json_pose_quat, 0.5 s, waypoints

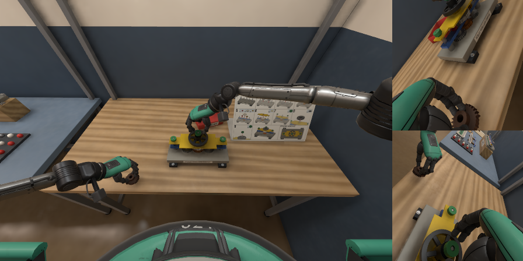R 464 -10 182, -1 -1 -100, 19 98 -1, 35, tips 15 22 124, 24 72 125, 6 72 126, -10 41 66, -22 40 59. L 310 277 62, 0 0 -100, -81 59 0, 20, tips 15 -28 124, 24 -63 125, 6 -63 126, -10 -43 56, -22 -41 51. Base. Head 0 47. Camera 90 0 605, 66 0 -75, 0 -100 0
{"right": {"position": [0.464, -0.010, 0.182], "rotation": [0.004, -0.095, -0.995, 0.006], "gripper": 0.035, "thumb": [0.015, 0.022, 0.124], "index": [0.024, 0.072, 0.125], "middle": [0.006, 0.072, 0.126], "ring": [-0.010, 0.041, 0.066], "little": [-0.022, 0.040, 0.059]}, "left": {"position": [0.310, 0.277, 0.062], "rotation": [0.001, -0.454, 0.891, 0.001], "gripper": 0.020, "thumb": [0.015, -0.028, 0.124], "index": [0.024, -0.063, 0.125], "middle": [0.006, -0.063, 0.126], "ring": [-0.010, -0.043, 0.056], "little": [-0.022, -0.041, 0.051]}, "base": [0.000, 0.000, 0.000], "head": [0.001, 0.821]}

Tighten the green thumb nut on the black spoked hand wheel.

{"right": {"position": [0.464, -0.010, 0.183], "rotation": [0.002, 0.389, -0.921, 0.002], "thumb": [0.015, 0.022, 0.125], "middle": [0.006, 0.071, 0.126], "ring": [-0.010, 0.041, 0.065], "little": [-0.021, 0.040, 0.059]}, "left": {"rotation": [-0.002, -0.454, 0.891, 0.003], "gripper": 0.005, "thumb": [0.015, -0.041, 0.121], "index": [0.023, -0.056, 0.123], "middle": [0.006, -0.056, 0.123]}, "head": [0.001, 0.819]}
